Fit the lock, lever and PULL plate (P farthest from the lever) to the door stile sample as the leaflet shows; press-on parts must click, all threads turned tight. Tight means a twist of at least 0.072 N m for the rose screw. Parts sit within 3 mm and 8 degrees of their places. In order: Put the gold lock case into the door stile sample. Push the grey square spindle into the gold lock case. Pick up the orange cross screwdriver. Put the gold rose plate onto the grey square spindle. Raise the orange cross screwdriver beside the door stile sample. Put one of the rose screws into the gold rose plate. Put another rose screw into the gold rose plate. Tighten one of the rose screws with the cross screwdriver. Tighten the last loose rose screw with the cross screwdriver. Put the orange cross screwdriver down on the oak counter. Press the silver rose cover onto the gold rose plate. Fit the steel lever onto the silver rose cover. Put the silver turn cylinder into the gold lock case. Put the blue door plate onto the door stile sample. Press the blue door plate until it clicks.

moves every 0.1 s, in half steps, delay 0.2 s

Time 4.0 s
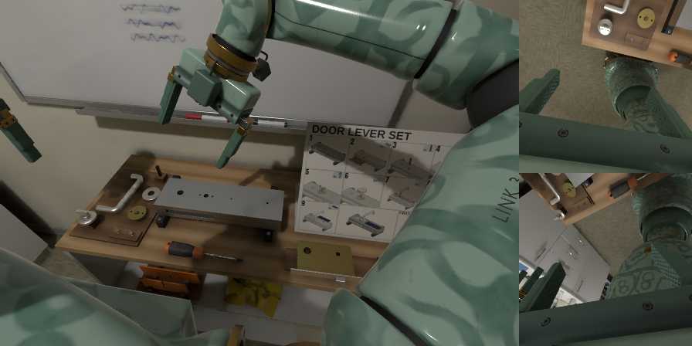C544 R471558334447584489576541449110e560523300 L386571338500600499599500484110e325522300

R462410504437552564500e535536481
R475398519427556566500e536540477
R496396536416556566500e534544477
R517398555408556568500e537542469
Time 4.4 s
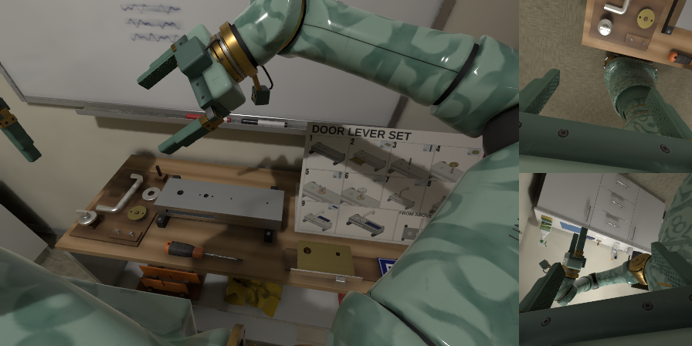C544 R460542333413548489533539414110e567530297 L386570338500600499599500484110e325522300

R540406572401556571500e533542468
R564424585397554572500e532542466
R586448596390552575500
R605480600388552574500
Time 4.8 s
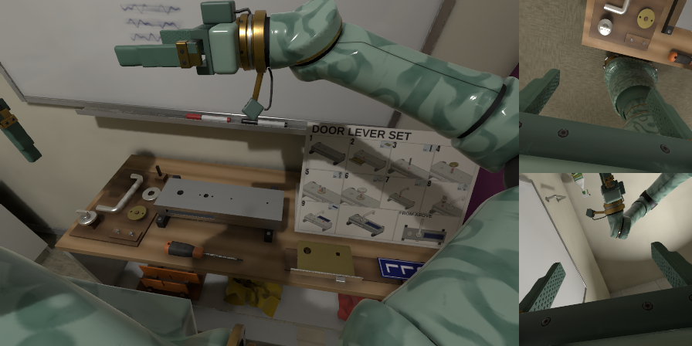C544 R463522343401500513487480403110e573538291 L386570338500600499599500484110e325522300

R618512597386550574500
R626546588386550576500
R628578570388550574500
R626608550390552573500e522532454
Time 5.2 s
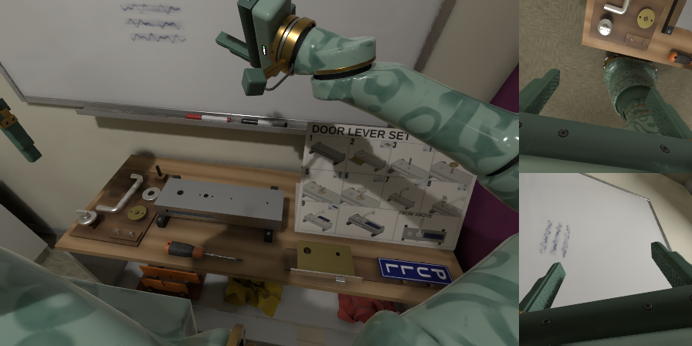C544 R484516363422479559491411456110e579545282 L386571338500600499599500484110e325522300

R622630522393554569500e518530455
R612644493396554564500e516520452
R602648464402556557500e515510450
R589648439406556549500e512508453
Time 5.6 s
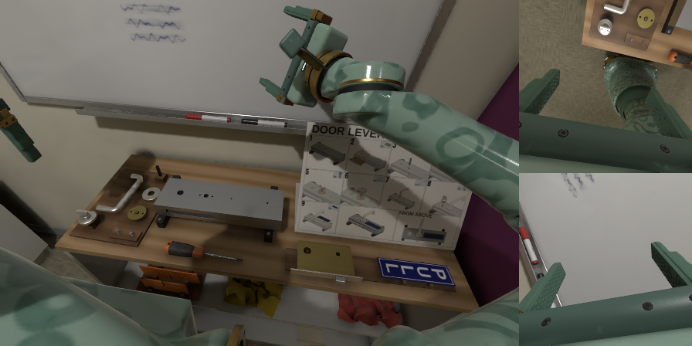C544 R511537374456506590541412526110e584551272 L386571338500600499599500484110e325522300

R573638417411554542500e509510459
R564628401415554535500
R554610389423552526500
R545592383428548519500
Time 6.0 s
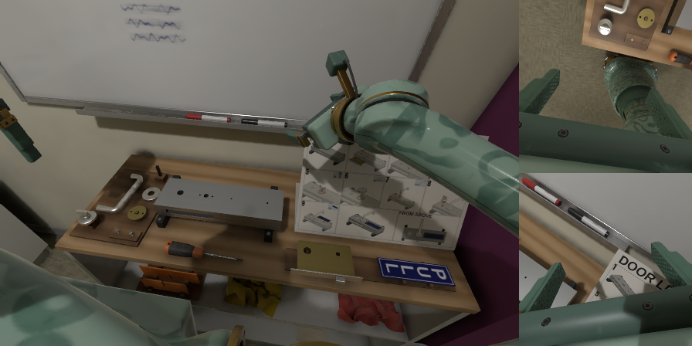C544 R529567363479553582582464544110e586553262 L386571338500600499599500484110e325522300

R538574381434542512500
R533560384439538507500
R530546390446534505500
R525534401453528500500
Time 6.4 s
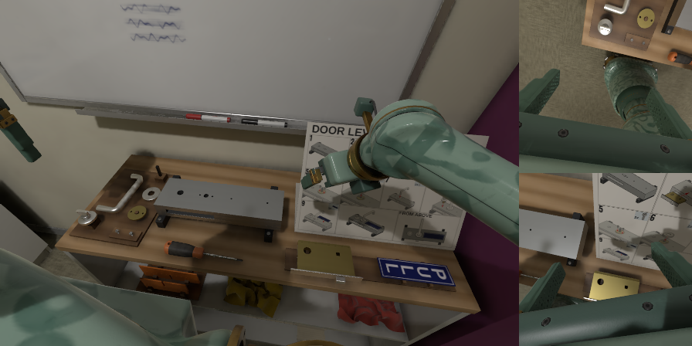C544 R540589336492588546598499519110e587552251 L386570338500600499599500484110e325522300

R521524410460524498500
R517516422464520496500
R514510435470516496500
R513506448476512497500
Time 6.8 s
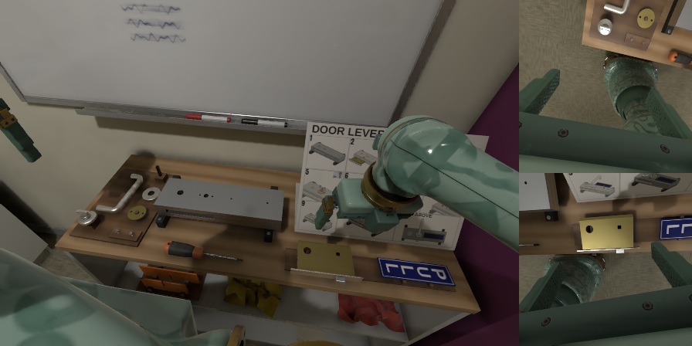C544 R544595318497598520600504500110e587551247 L386570338500600499599500484110e325522300

R511504459482510496500
R506502471488506497500
R504500482492504498500
hold
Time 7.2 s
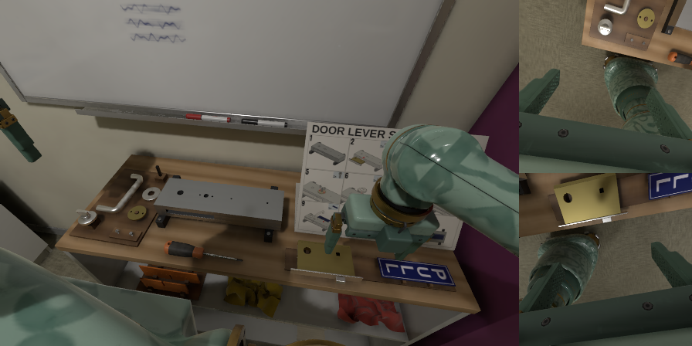C544 R546597306500600503599501489110e587551244 L386570338500600499599500484110e325522300

hold
hold
R499522504500500500487 L509508504500508500500
R500546508500500500463 L522518511500516500500e510510529
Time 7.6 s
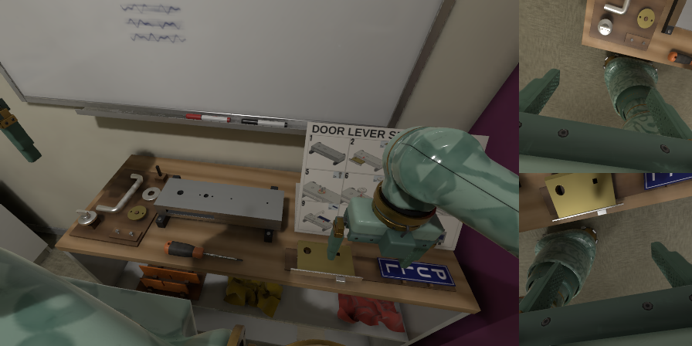C544 R547597304500600500599500488110e587551243 L386570338500600499599500484110e325522300

R501570515 L535528520500526500500e517520547
R502586519500498500478 L542536525500532500500e525518554
R502592519 L546540526500534500500
R503590517502500500489 L549540527502536498500
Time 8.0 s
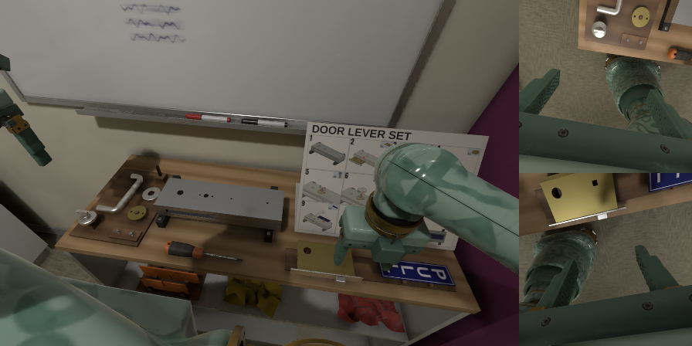C544 R547606306500600500599500488073e587552245 L390574340500600499596500473110e327524306

R501570513 L549540527502536498500
R502548511 L548540527500536498500
R501526506 L548542527500536500500
L547542528502536498500
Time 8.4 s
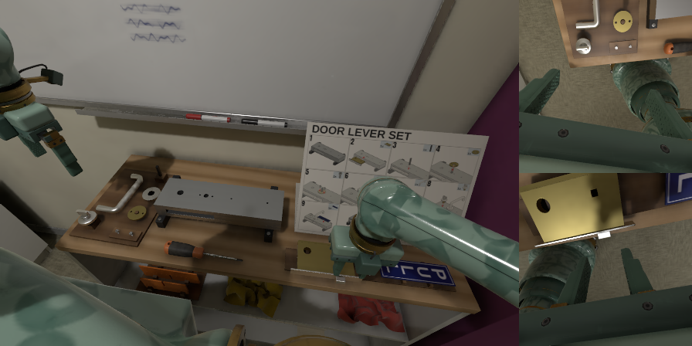C544 R547625309500600499599500488040e587556249 L400583346500600500586500449110e334526317

L548538527502536498500
L542536523502534498500
L535530520502526500500
L524520513500518500500
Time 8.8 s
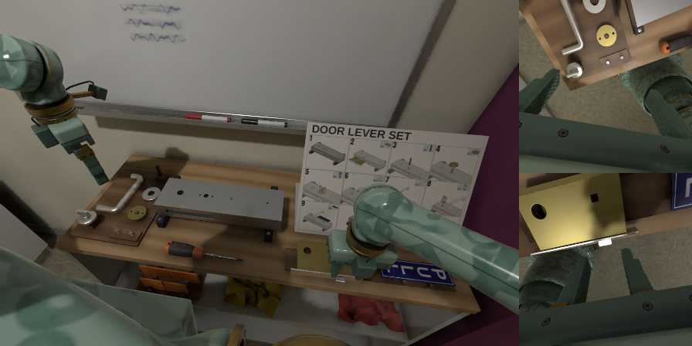C544 R548628310500600500599500488040e587557250 L410591351500600500570500429110e343530326

L513510507
hold
hold
hold
